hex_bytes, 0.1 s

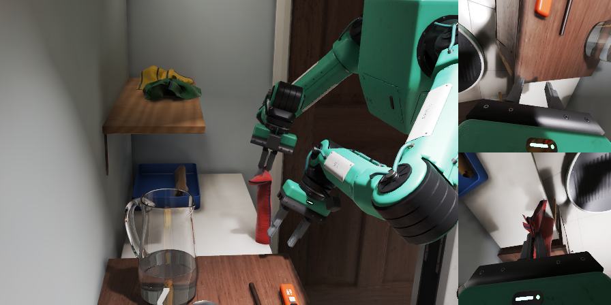R 97 439 1237, -26 96 -8, 96 25 -11, 6. L 133 516 1035, -48 88 -3, -87 -48 -10, 45. Base. Camera 618, 1 30 96, 100 -2 0

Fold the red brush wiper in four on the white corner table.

8018367D9841823768F328087E77F37F380B7FA96B800800800
